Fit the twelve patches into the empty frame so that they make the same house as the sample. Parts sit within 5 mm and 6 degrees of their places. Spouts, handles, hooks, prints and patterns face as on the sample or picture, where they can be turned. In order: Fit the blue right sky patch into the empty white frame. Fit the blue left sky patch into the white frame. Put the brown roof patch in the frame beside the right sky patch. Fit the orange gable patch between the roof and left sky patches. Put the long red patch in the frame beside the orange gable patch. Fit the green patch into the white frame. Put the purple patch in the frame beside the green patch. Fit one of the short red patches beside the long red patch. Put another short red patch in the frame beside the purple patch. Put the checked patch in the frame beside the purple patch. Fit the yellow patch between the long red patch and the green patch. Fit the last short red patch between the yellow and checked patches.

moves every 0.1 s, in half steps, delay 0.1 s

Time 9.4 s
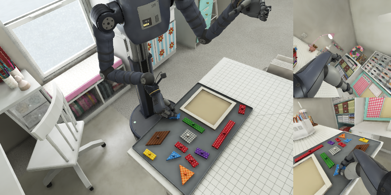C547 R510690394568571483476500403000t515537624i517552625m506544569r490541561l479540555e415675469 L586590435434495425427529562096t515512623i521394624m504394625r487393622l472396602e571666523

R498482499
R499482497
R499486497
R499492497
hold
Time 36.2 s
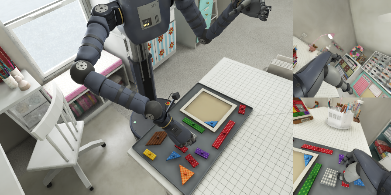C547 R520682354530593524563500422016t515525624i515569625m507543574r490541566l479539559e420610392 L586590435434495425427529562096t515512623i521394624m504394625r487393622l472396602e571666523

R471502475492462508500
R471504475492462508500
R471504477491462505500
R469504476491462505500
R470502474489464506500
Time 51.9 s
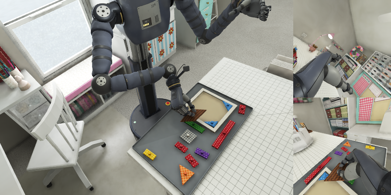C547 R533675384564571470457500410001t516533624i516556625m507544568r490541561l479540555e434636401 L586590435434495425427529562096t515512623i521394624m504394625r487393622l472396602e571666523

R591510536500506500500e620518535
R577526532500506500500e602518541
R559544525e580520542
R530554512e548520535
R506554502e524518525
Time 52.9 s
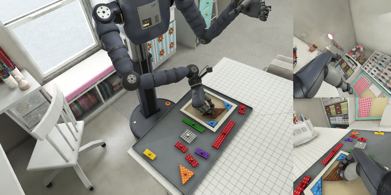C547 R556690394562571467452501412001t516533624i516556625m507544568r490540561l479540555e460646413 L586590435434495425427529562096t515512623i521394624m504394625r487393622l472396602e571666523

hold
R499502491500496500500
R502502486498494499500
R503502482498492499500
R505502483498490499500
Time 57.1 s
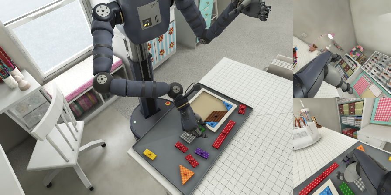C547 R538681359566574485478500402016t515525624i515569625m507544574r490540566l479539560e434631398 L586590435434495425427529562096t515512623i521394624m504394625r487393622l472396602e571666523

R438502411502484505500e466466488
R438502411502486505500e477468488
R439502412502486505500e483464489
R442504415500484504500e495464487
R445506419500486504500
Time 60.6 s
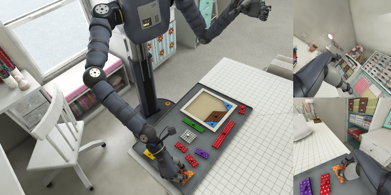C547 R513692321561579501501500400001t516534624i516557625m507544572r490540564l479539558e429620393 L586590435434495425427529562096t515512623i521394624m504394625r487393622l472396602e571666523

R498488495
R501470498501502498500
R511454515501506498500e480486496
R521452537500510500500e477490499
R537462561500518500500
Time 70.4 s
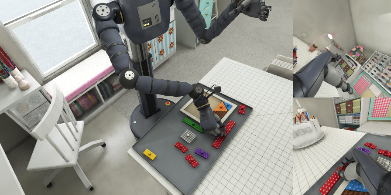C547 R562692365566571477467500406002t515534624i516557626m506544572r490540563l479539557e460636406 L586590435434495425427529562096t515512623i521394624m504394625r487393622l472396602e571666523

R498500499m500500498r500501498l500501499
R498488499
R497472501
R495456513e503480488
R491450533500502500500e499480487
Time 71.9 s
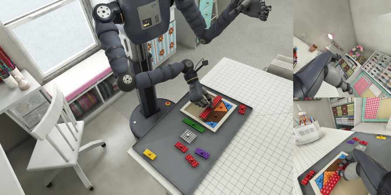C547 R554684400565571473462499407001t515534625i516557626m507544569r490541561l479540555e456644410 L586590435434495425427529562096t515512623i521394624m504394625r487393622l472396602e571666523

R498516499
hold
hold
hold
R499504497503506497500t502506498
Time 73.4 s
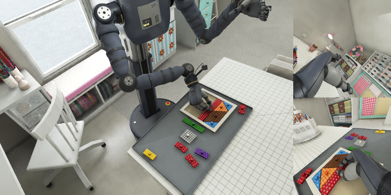C547 R555690400566570471458502409001t516534624i516556626m507544569r490541561l479540555e456649414 L586590435434495425427529562096t515512623i521394624m504394625r487393622l472396602e571666523

hold
Rt500504499i500496498
Rt500501500i500499500
Rt500499500i500501500
R498502499t500498500i500502500
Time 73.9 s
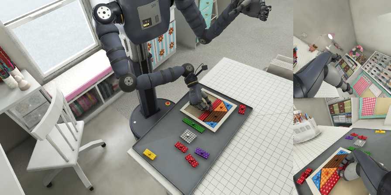C547 R555691400566570471458502409002t515533625i516557626m507544569r490541561l479540555e456649414 L586590435434495425427529562096t515512623i521394624m504394625r487393622l472396602e571666523

Rt501497500i500503500
Rt501496500i500505500
Rt500492500i499511500m500500502r500500502l500500502
Rt499495500
Rm500500502r500500502
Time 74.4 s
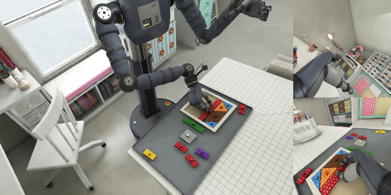C547 R555691400566570472458502409013t516526625i516565626m507544570r490540562l479540556e456649414 L586590435434495425427529562096t515512623i521394624m504394625r487393622l472396602e571666523

Rm500500502r500500502l500500502
Ri500501499m500500502r500500502
Rm500500502r500500502
Rm500500502r500500502l500499501
Ri499500500
R498500499
R498496499l501500500
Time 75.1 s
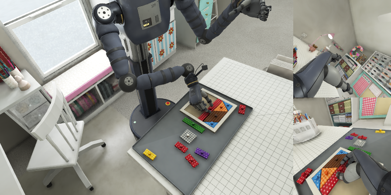C547 R555691400566570472458502409017t515525625i515569625m507544574r490540566l478539559e456649414 L586590435434495425427529562096t515512623i521394624m504394625r487393622l472396602e571666523

R498490499i500499500
R497478497
R493468495
R479466483503494508500e496476479
R466472468506486516500e478464465
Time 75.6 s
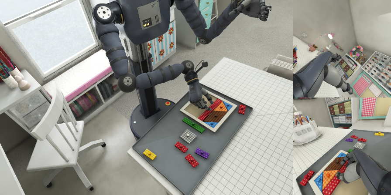C547 R554685399565570472459502409016t515525625i515569625m507544574r490540566l479539559e455648413 L586590435434495425427529562096t515512623i521394624m504394625r487393622l472396602e571666523

R453480457506480522500e465462459
R447492452507476525500e457462463
R445496449506476526500e458460465
R447498450506476526500e462460471
R449504455504478526500e469464476
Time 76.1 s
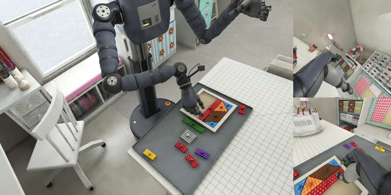C547 R541681388552585488477500403016t515525625i515569625m507544574r490540566l479539559e442638402 L586590435434495425427529562096t515512623i521394624m504394625r487393622l472396602e571666523

R454508459503480523500
R464516467503484519500
R474524474501490513500
R485528485500494506500
R493524495
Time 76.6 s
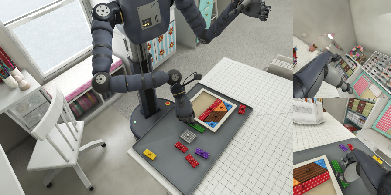C547 R531685379538593497492500400016t515525625i515569625m507544574r490540566l479539559e433631398 L586590435434495425427529562096t515512623i521394624m504394625r487393622l472396602e571666523

R497516501
hold
hold
hold
R499514497t500506500i500496500
R499524497501500503500
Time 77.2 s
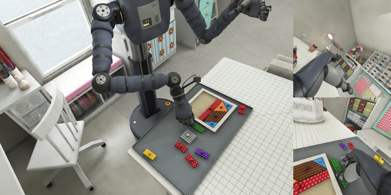C547 R530687380538593497492500400016t515525625i515569625m507544574r490540566l479539559e432632398 L586590435434495425427529562096t515512623i521394624m504394625r487393622l472396602e571666523

R498524499t500506500i500496500
R500516500500500500500t500505500i501495500
Rt500505500
Rt500505500i501495500
Rt499505499i500496500
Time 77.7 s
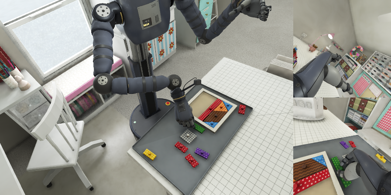C547 R531691380537593497492500400005t515533625i516562625m507544574r490540566l479539559e433634399 L586590435434495425427529562096t515512623i521394624m504394625r487393622l472396602e571666523

Rt499506499i500496500
Rt500501499i500499500
Rt500505498i500496498m500500499r500500499l500500499
Rm500500497r500500497l500500498
Rt500506499l500500497
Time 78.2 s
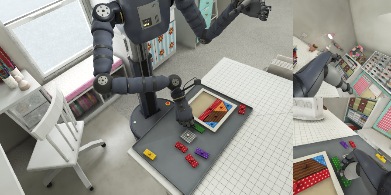C547 R531692380537593497492500400001t515536624i516559625m507544573r490540566l479539559e433634399 L586590435434495425427529562096t515512623i521394624m504394625r487393622l472396602e571666523

Rm500500497r500500497
Rm500500497r500500497l500501498
Ri501495499r500501498
hold
R496500498
R496486498e513490495
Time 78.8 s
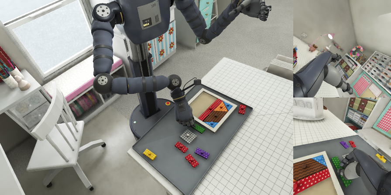C547 R531691380537593497492500400000t515537625i516559625m507544569r490541561l479540555e433634399 L586590435434495425427529562096t515512623i521394624m504394625r487393622l472396602e571666523

R498468499500498500500e513482490
R502452505500492500500e507476488
R504450512500484500500
R506464522500474500500
R510484528500466500500
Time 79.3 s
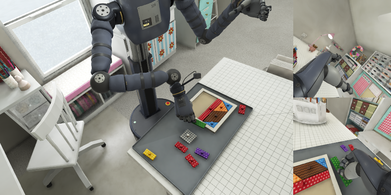C547 R531682381537593499498500400000t515537625i516559625m507544569r490541561l479540555e432629397 L586590435434495425427529562096t515512623i521394624m504394625r487393622l472396602e571666523

R512496529501462498500
R511500531503462499500
R511502531500462500500e505486493
R511502531500462500500
R511502531500462500500
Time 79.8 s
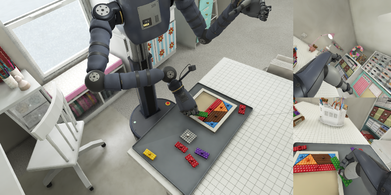C547 R535680390535593512532500405000t515537625i516559625m507544569r490541561l479540555e428625396 L586590435434495425427529562096t515512623i521394624m504394625r487393622l472396602e571666523

R511502531501462498500
R511502531501462498500
R512502529500462500500
R514502530500462500500e525478491
R513502531502462501500t501504499i500496499r500500499
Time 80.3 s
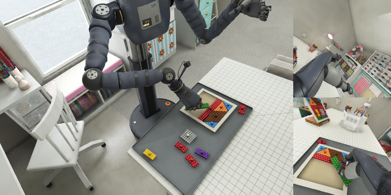C547 R538680399529593523563500423000t515537625i516559625m507544569r490541561l479540555e427622394 L586590435434495425427529562096t515512623i521394624m504394625r487393622l472396602e571666523

R513502531502464501500
R513502531501464498500
R513500531501462498500
R511500531500462500500
R511502531500462500500
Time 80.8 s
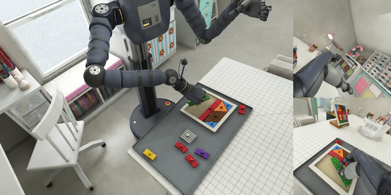C547 R542680409519593532586500449000t515537625i516559625m507544569r490541561l479540555e432616392 L586590435434495425427529562096t515512623i521394624m504394625r487393622l472396602e571666523

R513504531500462500500
R512506529500464500500
R511512526500468500500e547494502
R509524521500474500500e543506505
R505532515500482500500
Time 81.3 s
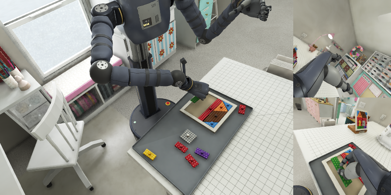C547 R545681417507593536598500480000t515537625i516559625m507544569r490541561l479540555e440611391 L586590435434495425427529562096t515512623i521394624m504394625r487393622l472396602e571666523

R499534508
R498526499501498498500
hold
R499506497
hold
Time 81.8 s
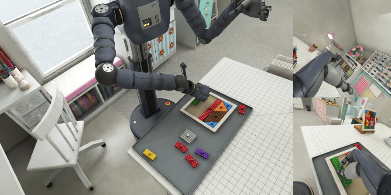C547 R546687419505593537599499489000t515537625i516559625m507544569r490541561l479540555e443616393 L586590435434495425427529562096t515512623i521394624m504394625r487393622l472396602e571666523

hold
R496504498
R494506498501502498500
R495508496
R497510497
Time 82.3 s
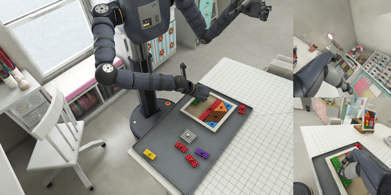C547 R546688419506593537599499488000t515537625i516559625m507544569r490541561l479540555e443616393 L586590435434495425427529562096t515512623i521394624m504394625r487393622l472396602e571666523

R499510497
R500510500
R499508502
R498506504
hold
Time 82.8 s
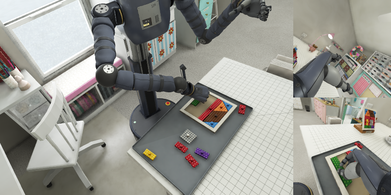C547 R546690420506593537599499488000t515537625i516559625m507544569r490541561l479540555e443618393 L586590435434495425427529562096t515512623i521394624m504394625r487393622l472396602e571666523

R498504499
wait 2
Rt501503499
Rt500501500i500499500
Rt500499500i500501500
Rt500498500i500502500
Rt500496500i500504500
Rt500495500i499505500
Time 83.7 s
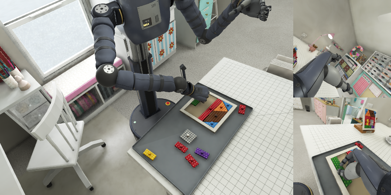C547 R546690420506593537599499488003t515535625i516561626m507544569r490541561l479540555e443618393 L586590435434495425427529562096t515512623i521394624m504394625r487393622l472396602e571666523

Rt500488500i499507500m500500502r500500502l500500502
Rt500488500l500499503
Rt500492500r499500503
Ri500501500m499500502l500499502
Rm499500502r500500502
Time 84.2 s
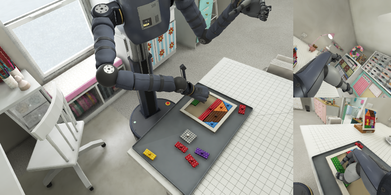C547 R546690420506593537599499488018t516524624i515568626m507544571r490541564l478539558e443618393 L586590435434495425427529562096t515512623i521394624m504394625r487393622l472396602e571666523

Rt499499500m500500502r500500502
R496500498m500500502l501500501
R496496498t499500500r500499501
R499490497t500501500m500500502
R500478496502502501500t500502500
R498468488502504501500
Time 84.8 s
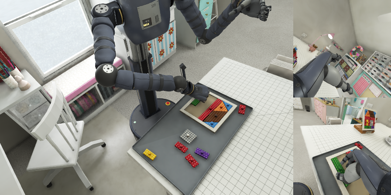C547 R546688420506593537599499487018t515524624i515569626m506544574r490540566l479539560e443617393 L586590435434495425427529562096t515512623i521394624m504394625r487393622l472396602e571666523

R492466462503512499500
R485472433507524499500e483478493
R481486410510532498500e478484495
R481496401510534498500
R480502398510536498500
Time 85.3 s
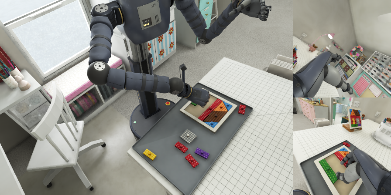C547 R543681405514590540595499468016t515525624i515569626m506544574r490540566l479539560e437612391 L586590435434495425427529562096t515512623i521394624m504394625r487393622l472396602e571666523

R480504398510536498500
R480504398509536495500
R482502399507538494500
R480504398507538494500e503496499
R480504398508536492500e507498499
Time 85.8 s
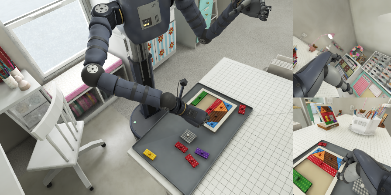C547 R539681378532586540578500438016t515525624i515569626m506544574r490540566l479539560e430615392 L586590435434495425427529562096t515512623i521394624m504394625r487393622l472396602e571666523

R480504398508536492500
R480506398507536494500
R482506404505536493500
R482512412505534493500
R486520429504526495500
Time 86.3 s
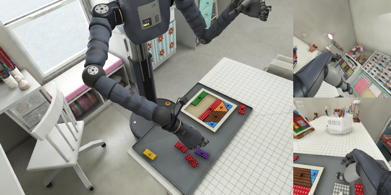C547 R535681352549581532554500416016t515525624i515569626m506544574r490540566l479539560e430616392 L586590435434495425427529562096t515512623i521394624m504394625r487393622l472396602e571666523

R490526446502518494500
R492530466499510497500
R497528486500504500500
R498518495500502500500
hold
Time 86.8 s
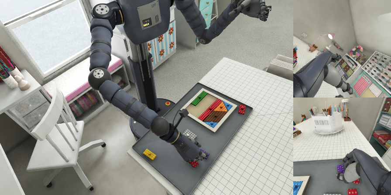C547 R533687342555579527543501410016t515525624i515569626m506544574r490540566l479539560e433622394 L586590435434495425427529562096t515512623i521394624m504394625r487393622l472396602e571666523

hold
hold
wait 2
R500504496
R500504494
hold
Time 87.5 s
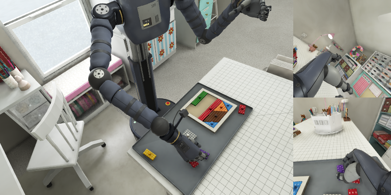C547 R533687342555579526543500410016t515525624i515569626m506544574r490540566l479539560e434622394 L586590435434495425427529562096t515512623i521394624m504394625r487393622l472396602e571666523

hold
hold
R498516495t500505500i500494500
R498528495501498498500
R498528495t500505500i500494500
R498518495t500504500i501494500
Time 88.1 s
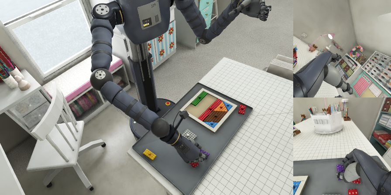C547 R534690342555579527543500410011t515528624i515564626m506544574r490540566l479539560e435625395 L586590435434495425427529562096t515512623i521394624m504394625r487393622l472396602e571666523

Rt500504500i501494500
Rt500504500i501494500
Rt500505500i501494500
Rt500503500
Rt500504499i501495498m500500499l500500499
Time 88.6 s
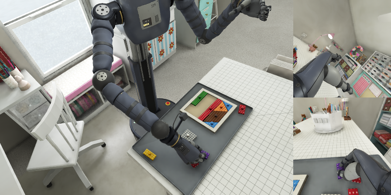C547 R534692342555579527544500410002t515533625i516557626m506544575r490540566l479539560e436627396 L586590435434495425427529562096t515512623i521394624m504394625r487393622l472396602e571666523

Rt500505498m500500497r500501498l500500498
Rr500500497l500500497
Rt500504498m500500497r500500497
Rt500504499m500500497r500500497l500501498
hold
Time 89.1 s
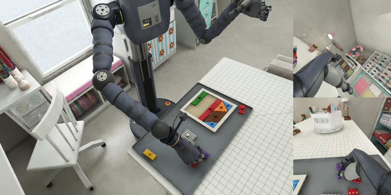C547 R534692342555579527544500410002t515534624i517557626m506544571r490540563l479539557e436627396 L586590435434495425427529562096t515512623i521394624m504394625r487393622l472396602e571666523

hold
R499486497
R498468499500498500500e495460485
R499452508500492500500
R498452521500482500500
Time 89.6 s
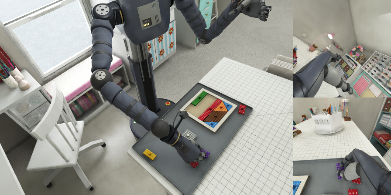C547 R534688342555579527544500410002t515534624i517556626m507544569r490540561l478540556e434623395 L586590435434495425427529562096t515512623i521394624m504394625r487393622l472396602e571666523

R498466536500472500500
R497484549500464500500
R497498553500462500500
R498502551500462500500
R499502554503460499500
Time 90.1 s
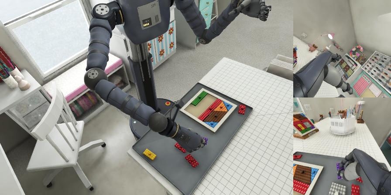C547 R533680354546579540566500424002t515534624i517556626m507544569r490540561l478540556e429623394 L586590435434495425427529562096t515512623i521394624m504394625r487393622l472396602e571666523

R499502554503460499500
R499502554500462500500
R499504554500462500500
R499502554502462501500e524498499
R498502556502462501500e527496498
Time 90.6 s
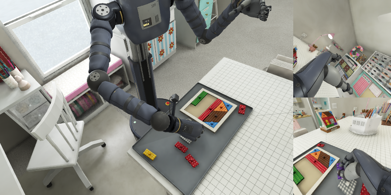C547 R533680369529579554588500453002t515534624i517556626m507544569r490540561l478540556e431626396 L586590435434495425427529562096t515512623i521394624m504394625r487393622l472396602e571666523

R499502554500462500500
R500504556500462500500
R500502556500462500500
R500502556500462500500
R500502556500462500500
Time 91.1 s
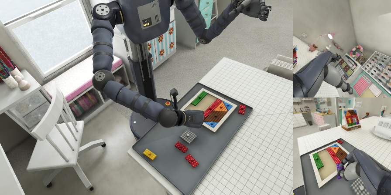C547 R532680385508579560599500487002t515534624i517556626m507544569r490540561l478540556e436627396 L586590435434495425427529562096t515512623i521394624m504394625r487393622l472396602e571666523

R498502556502462501500
R499506554502462501500t501504499i500496499m500500499r500501499l501500499
R500514548500466500500e543500505
R499524539500474500500e538504507
R498532525500484500500e533512509
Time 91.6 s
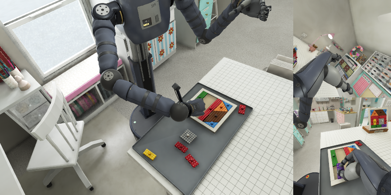C547 R531681400486579559598500522002t516533624i516557626m507544569r490541561l479540555e444628397 L586590435434495425427529562096t515512623i521394624m504394625r487393622l472396602e571666523

R497534512500492500500e526514511
R497530503e520510509
R498518499
hold
hold
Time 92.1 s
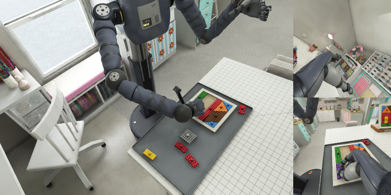C547 R531688404482579558596501529002t516533624i516556626m507544568r490541560l479540555e448631399 L586590435434495425427529562096t515512623i521394624m504394625r487393622l472396602e571666523

hold
hold
hold
R498500499
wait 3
R499504502500494500500
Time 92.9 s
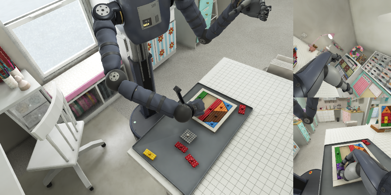C547 R531688404482579558596501529002t516533624i516556626m507544568r490541560l479540555e448630399 L586590435434495425427529562096t515512623i521394624m504394625r487393622l472396602e571666523

R501506503500492500500
R502508501500494500500
R498508499
R498510499
R496510498
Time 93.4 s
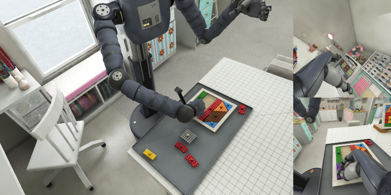C547 R532689404479579557594501533002t516533624i516556626m507544568r490541560l479540555e451631400 L586590435434495425427529562096t515512623i521394624m504394625r487393622l472396602e571666523

R496508500
R495506502
hold
hold
R498504499
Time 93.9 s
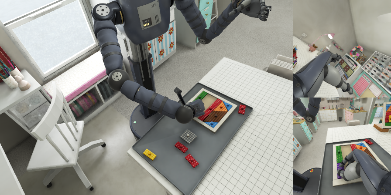C547 R531690405479579557594501533002t516533624i516556626m507544568r490541560l479540555e450631400 L586590435434495425427529562096t515512623i521394624m504394625r487393622l472396602e571666523

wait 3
Rt500502499i500498499
Rt501500500i500499500
Rt500498500i500502500
Rt500497500i500503500
Rt500496500i500504500
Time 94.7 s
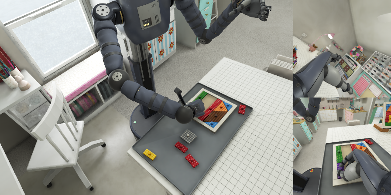C547 R531691405479579557594501533004t516532624i516557626m507544568r490541560l479540555e451632400 L586590435434495425427529562096t515512623i521394624m504394625r487393622l472396602e571666523

Rt500493500i499510500m500500502r500500501l500500501
Rt500493500i499510500m500499503r500500502l500499502
Rm500499504r500500503l500499503
Rt499499500
Ri499502500m500500502r500500502l500500502
